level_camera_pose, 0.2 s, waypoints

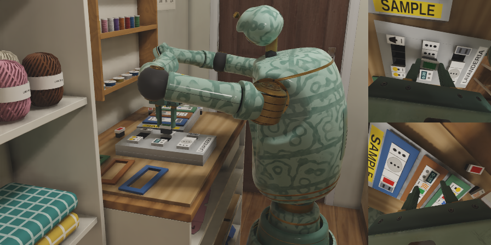R -85 426 1588, 1 100 -1, -53 1 85, 53. L -65 425 1296, 0 100 -1, 93 0 -37, 43. Base. Camera 532, 0 31 95, 100 0 0
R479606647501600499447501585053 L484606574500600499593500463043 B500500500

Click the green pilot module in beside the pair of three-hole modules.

L482606572500600500595500469033
